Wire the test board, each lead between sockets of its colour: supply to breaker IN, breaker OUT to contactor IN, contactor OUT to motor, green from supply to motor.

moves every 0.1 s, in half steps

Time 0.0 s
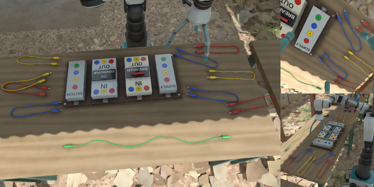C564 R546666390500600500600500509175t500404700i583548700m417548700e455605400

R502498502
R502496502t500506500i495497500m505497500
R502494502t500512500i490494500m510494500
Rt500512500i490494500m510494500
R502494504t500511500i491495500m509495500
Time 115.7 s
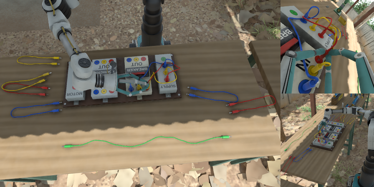C564 R499702361593536508516483403006t500488699i507506699m497506698e400656439

R496508502
R498510502
R500512502
hold
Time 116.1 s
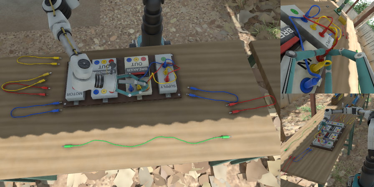C564 R499703361593536508515483403006t500488699i507506698m497506697e400656439

hold
hold
R502500502m511489494
R502496502500500504500t500511496i489491495m506492496
R504488504500502522500t500501499i500498499m495498500e494484502
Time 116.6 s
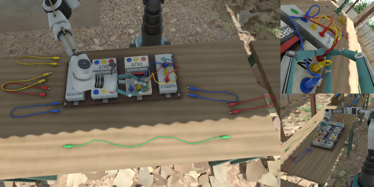C564 R499703361593536508515483403006t500488699i507506698m497506697e400656439

R508480505499506544500t500495500i508502501m488503502e490454499
R515470507499508572500t500494500i509503501m487503502e495416488
R523462510497512594500t500494501i509502501m488504502e516386469
R527460508496514611500t500498501i507502501m492502501e548370446
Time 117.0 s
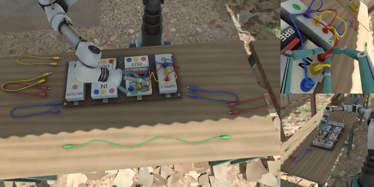C564 R500702362579561507517489402021t500482699i513509699m486509699e399647438

R529462508495516617500i507501501m493501501e583364430
R528468504495518617500t500501500
R526474502494518609500i506501502m497499501
R520480501495516591500i506501502
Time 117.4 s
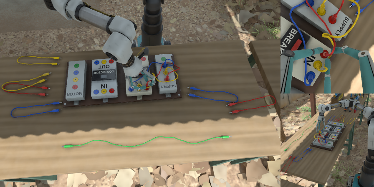C564 R501701363538593503515497401025t500481700i515509699m483511700e414627426

R516486501495512571500t500504500i502500501m500498500
R508492501497508544500t500506500i497498501m504496500
R504494502498504524500i496498500m504496500
Rt500502499i499499499m501498499
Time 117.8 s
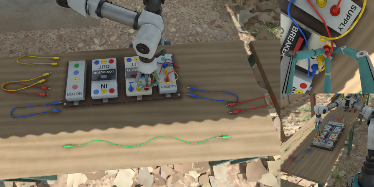C564 R501700362501600500509500400016t500487700i513507700m487509700e428620420

Rt500506498i493496497m507495497
Rt500502500i498499500m502497500
Rt500502501i498499501m502497501
Ri499499501m501498501
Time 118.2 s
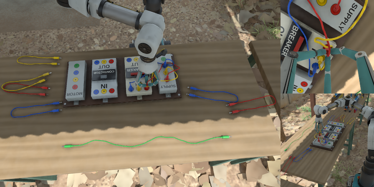C564 R500699362500600500509500400009t500490700i510506699m491507700e429620419

Rt500506498i493496498m507495497
Rt500501500i499500500m501498500
Ri500500501
R502502504t500499501i500500501
R502508504
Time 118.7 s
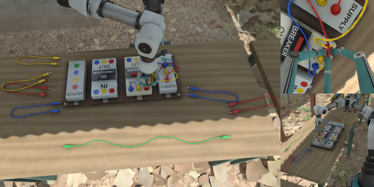C564 R501700362500600500509500400006t500491700i508505700m492506700e429620419

R500518504m499498500
R500524502
R498530504t500500499
R498534504m500497499
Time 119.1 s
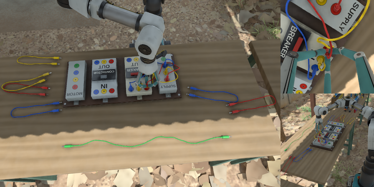C564 R501703362500600500509500400009t500489700i509505700m491506700e429621419

Rt500502499i498499499
R498512504
Rt500505498i492495497m507495497
Rt500511496i484491494m514491494
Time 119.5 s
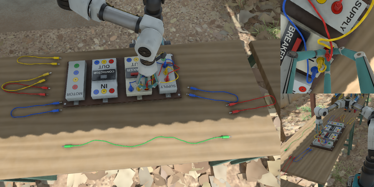C564 R500705362500600500509500400008t500490699i509505700m492506699e428623419

Rt500517493i477487489m521487490
hold
Ri478488490
R502500502t500510496i485491493m514491494
R502494502t500499499i498499498m502497498
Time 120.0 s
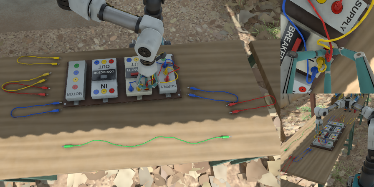C564 R500705362500600500509500400006t500491698i508505699m492506699e428623419

R504476502t500492501i506504500m493502500
R504460502t500491501i507504500m492503500e504480502
R502458502i508504501m491503501e504478502
R502470504t500498500i507503501m492502501
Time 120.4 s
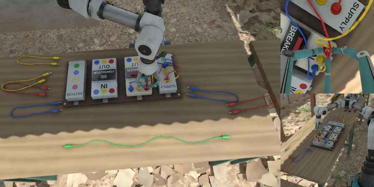C564 R501702362500600500509500400019t500482699i513508699m488509699e429621419

Ri505502501m494501501
Rt500502500i500500501m499499501
Rt500504500i497498500m502497500
Rt500504500m503497500
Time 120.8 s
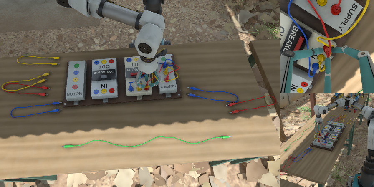C564 R501700362500600500509500400021t500483699i515509700m485510699e429619419

Rt500501500i500499500m500499500
Rt500504499i494496498m506496498
Rt500501500i499499500m501498500
Rt500503499i496498499m504497499
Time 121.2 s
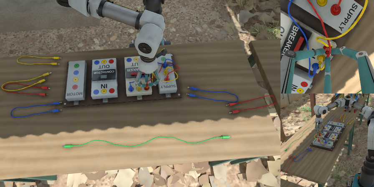C564 R501700362500600500509500400012t500487699i510506698m490507698e429619419

Rt500509497i490494496m510493496
Rt500501500i499499500m501498500
Rt500503499i495497498m505496498
Rt500509497i488493495m512492495
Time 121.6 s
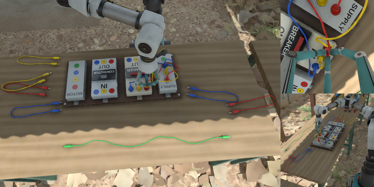C564 R501699362500600500509500400005t500491698i507504698m493505698e429619419

Rt500513495i483490492m517489492
R502498502i484491493
R502502502t500512496
R502508502t500507498i490495496m509494496
R500518502
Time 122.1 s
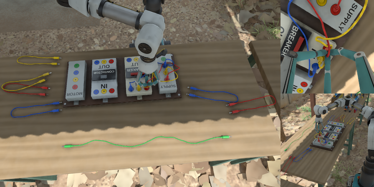C564 R501700362500600500509500400001t500492697i506503697m495504697e429620419

R498528504t500508498i489494496m510493496
R498534504t500510497i487493495m513492495
R496538504t500511496i485492494m515491494
R498530504t500512496i484491494m516490493
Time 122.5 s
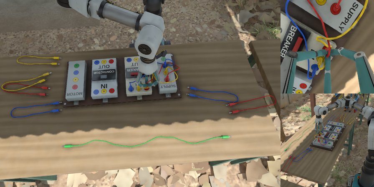C564 R501701362500600499509499400001t500492697i506503697m495504697e429621419

Ri484491494
Rt500512496
hold
hold
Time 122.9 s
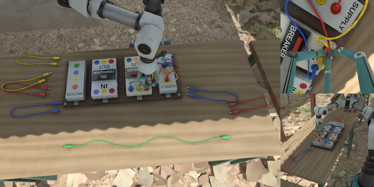C564 R500702362500600499509499400001t500493697i505503696m495504697e429621419

R500512504t500510497i486492495m513491495
R502492502t500503499i495497499m505496498
R504464502t500492501i507504502m493503501
R506432504500500500500t500489502i511506503m489505502e502466506
R522392504498502500500t500489502i512507502m488505502e513448507
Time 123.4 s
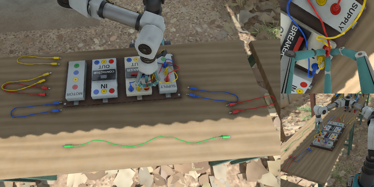C564 R501699362500600500509500400014t500485698i511506698m490507698e429620419

R545370509496506500500t500495501i506504501m490504502e536436501
R589388512498510500500m496501501e569444489
R627420513500512500500i499500500m501500500e603458478
R657456515502516500500e630474470
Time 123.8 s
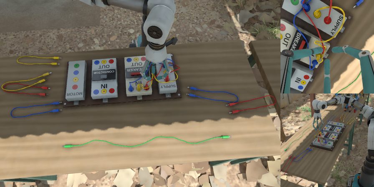C564 R511682362500600499505499400028t500480699i517510699m481510700e437611418

R672480515502518500500m502499500e644486473
R678496517500518500500
R680506517500518500500
R676518517500518500500
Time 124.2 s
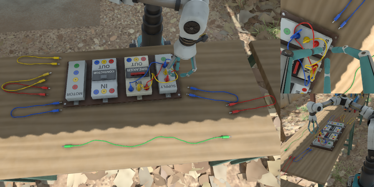C564 R537680364499600500496500400026t500480699i516510699m483510700e460609415

R670536516500518500500e657528503
R647568513500518500500
R619598513498516500500
R581616510498514498500
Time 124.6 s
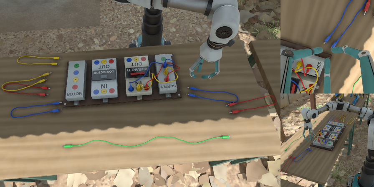C564 R558686365499600501488501401026t500480699i516510699m483509700e483614414

R547620507498510498500
R524608504e522558494
R512588505
R508558503
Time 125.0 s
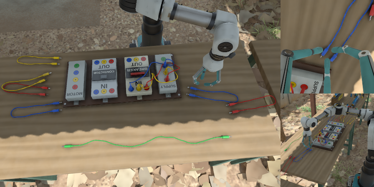C564 R566705366499600500482500402026t500480699i516510699m483509700e488623414

hold
hold
R500502502
hold
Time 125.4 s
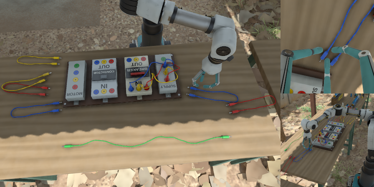C564 R567709366500600500482500402026t500480699i516510699m483509700e488625413

hold
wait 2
R490512499500502500500
R478524496
R469540494
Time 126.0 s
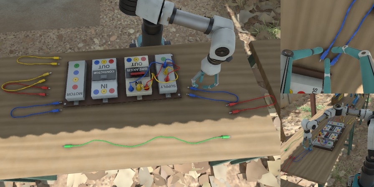C564 R566711366500600500482500402026t500480699i516510699m483509700e487626413

R471546494
R480546497
R490540499
R496534502500500500500
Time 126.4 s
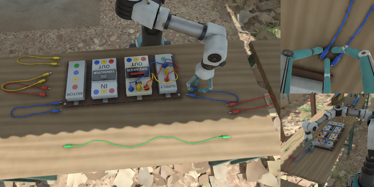C564 R562718364500600500481500402026t500480699i516510699m483509700e484630412

R500530504
R500520504
hold
R500512502t500502500i498499500m502499500
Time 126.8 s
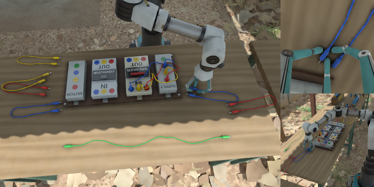C564 R561720365500600500481500402025t500481699i517509699m484509699e484632412

Rt500504500i496498500m504498500
hold
Rt500504500
Rt500504500i497498500m503498500
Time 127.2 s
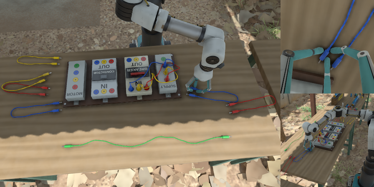C564 R561720365500600500481500402021t500482699i514508699m486508699e484632412

Rm503498500
Rt500504500i497498500
Ri497498501m503498501
Rt500504501m503498501
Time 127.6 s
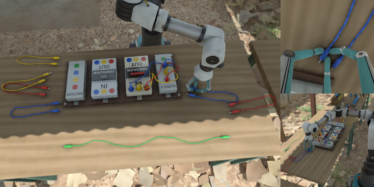C564 R561720365500600500481500402016t500484699i511507699m488507699e484632412

Rt500501500i497498500
Rt500500499i495498500m500501500
Rt500505498i495497498m505498498
Rt500512497i489494496m512494496
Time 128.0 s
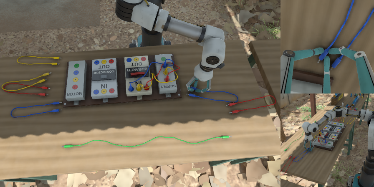C564 R562720364500600500481500402014t500484699i510505699m489505699e484632412

R500512504t500517495i483491493m518491493
Ri483489493m514490494
Ri485488493m510489495
Rm509489495
Ri486488493
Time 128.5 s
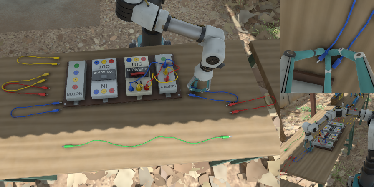C564 R562720365500600500481500402006t500486699i506505698m496505698e484632412

hold
Ri486487493m508488495
hold
R500506502e502498502
R500478500t500516495i487487493m507488495e502482502
R500444496500500500500e498464504
R496406476496500496500
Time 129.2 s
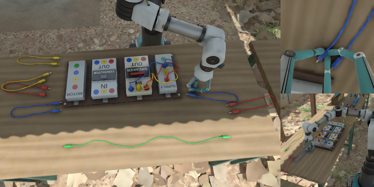C564 R561719364500600501481501402006t500485699i506504698m495504698e484630412

R490380451491500493500t500512496i494490496m501492498
R482388417487502489500
R474408390485502485500i495490496
R470432368483502481500t500514495e500492502
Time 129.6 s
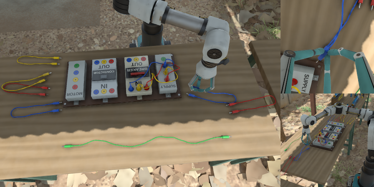C564 R560702354505600495481496402007t500485699i506504698m494504698e482623412

R468452358478500480500
R465466352476500478500
R461476350474500478500t500514496i494489496m502491498
R447482355474502476500t500513496i495490496m501492498
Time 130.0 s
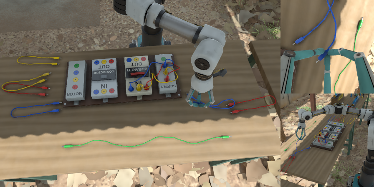C564 R555696331516597485480488403007t500485699i506504698m494504698e483625412

R430484363474502474500i494489496m502491498
R405488383472502474500t500516495i492488495m504490497e427522487
R381490402472502472500t500514496i495490497m501492499e376520483
R359494430474500472500t500513496e329518491
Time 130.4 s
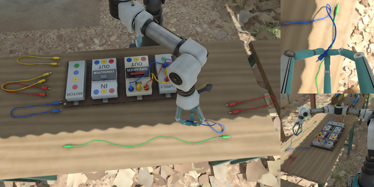C564 R543694310529592472476478405007t500485699i506504698m494504698e475628411

R344498457476500470500e302522503
R338500476478500470500t500514495
R337500488478500470500t500515495i494489496m502491498
R337500492480498469500t500517495i492488495m504490497
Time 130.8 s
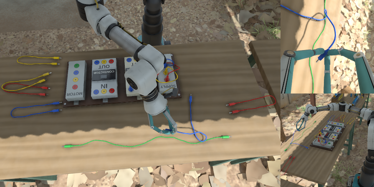C564 R522693304540583462473471408007t500485699i506504698m494504698e444631413

R335500494482498469500t500513496i495490496m501492498e347548549
R335502492486498471500i494489496m502491498e373548551
R333502492488498471500i495490496m501492498e395548550
R335500492490496471500t500514495e419548544
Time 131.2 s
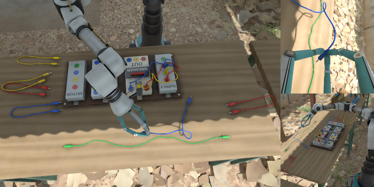C564 R495693302554571454468467411007t500485699i506504698m494504698e421638421

R333500490492496471500
R333500490494496472500
R335500494496494472500
R338500508496494474500
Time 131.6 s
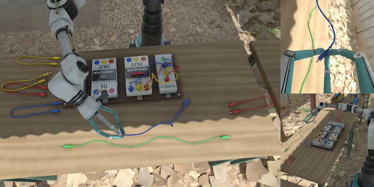C564 R470693300565560453465469412007t500485699i506504698m494504698e413645426

R344498530498494474500e489520511
R362496566498494476500e447518540
R385490599500494478500
R417486630501492480500
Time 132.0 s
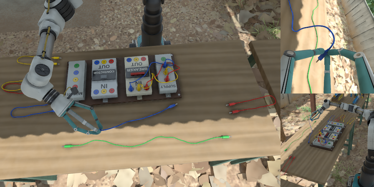C564 R448692307574550455464472411007t500485699i506504698m494504698e406648432

R447484648501492480500
R470484661503492480500e385508633
R482486664503494482500t500515495i493488495m503490497
R488488665503494484500t500517494i492487494m505489496
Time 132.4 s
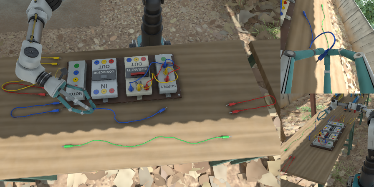C564 R441690330580542457464476410007t500485699i506504698m494504698e387650453

R492498661503494486500i490486494m507488496
R494514641503494488500m506488496
R496532613503494490500i491486494
R499546572t500515495i494488495m502490497
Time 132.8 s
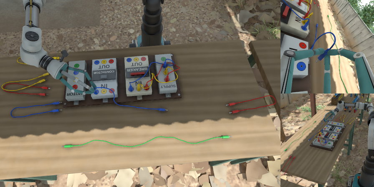C564 R440691352583537459465480409006t500485699i506504698m494503698e377647472

R501550538t501513496i496490497m501492498
R501538516
hold
Rt501514495
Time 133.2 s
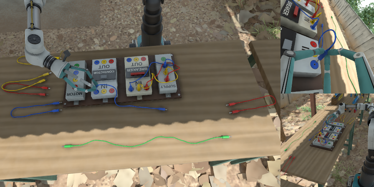C564 R440698357585536461465481408007t500485699i506504698m494503698e376648475

hold
hold
hold
R504502498498498500500
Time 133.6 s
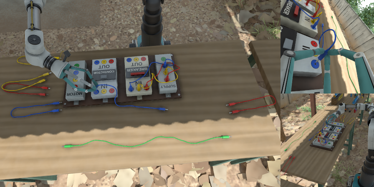C564 R440698357585536461466481408007t500485699i506504698m494504698e376649475

R506506496496498500500
R506508494
R504508498
R502508500
